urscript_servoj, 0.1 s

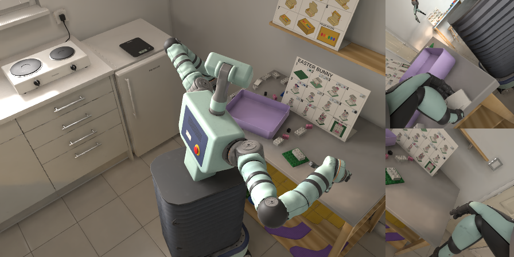R joints 105 134 -93 132 114 -58 26, 378 -419 212, 0 0 -100, 99 17 0, 81, tips 13 -10 103, 18 89 104, 3 90 105. L joints 75 119 -112 116 165 -45 -100, 283 433 16, 0 0 -100, -32 95 0, 29, tips 13 -17 105, 18 -58 106, 4 -59 105. Torso joints 178. Base. Camera -395 -934 1298, 25 67 -70, 92 -40 -5
servoj([1.8368, 2.3401, -1.6153, 2.2998, 1.9946, -1.0169, 0.4613]) # right
rq_move(0) # right
set_thumb([0.013, -0.010, 0.103]) # right
set_index([0.018, 0.089, 0.104]) # right
set_middle([0.003, 0.090, 0.105]) # right
servoj([1.3041, 2.0841, -1.9483, 2.0298, 2.8799, -0.7929, -1.7418]) # left
rq_move(163) # left
set_thumb([0.013, -0.017, 0.105]) # left
set_index([0.018, -0.058, 0.106]) # left
set_middle([0.004, -0.059, 0.105]) # left
set_torso([0.178])
set_base([0.000, 0.000, 0.0000])

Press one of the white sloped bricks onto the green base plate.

servoj([1.8370, 2.3409, -1.6154, 2.3000, 1.9951, -1.0169, 0.4605]) # right
servoj([1.3071, 2.1002, -1.9342, 2.0401, 2.8685, -0.8072, -1.7156]) # left
rq_move(213) # left
set_thumb([0.014, -0.028, 0.103]) # left
set_index([0.018, -0.051, 0.104]) # left
set_middle([0.003, -0.057, 0.104]) # left
set_base([0.000, 0.000, 0.0002])
